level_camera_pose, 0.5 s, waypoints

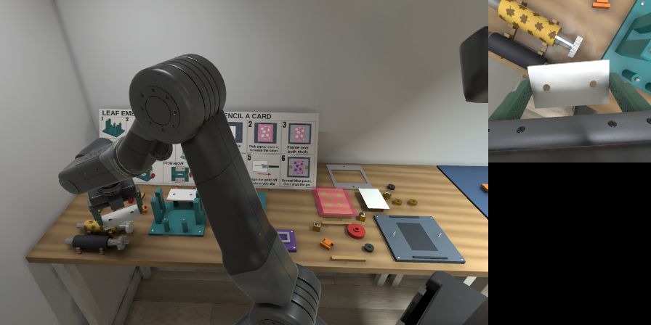R -357 564 571, -11 98 17, 86 0 51, 99. Base. Camera 693, 0 56 83, 100 0 0
R411641393489598517586500551099 B500500500

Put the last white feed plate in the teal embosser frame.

R438637399497598518598500517090
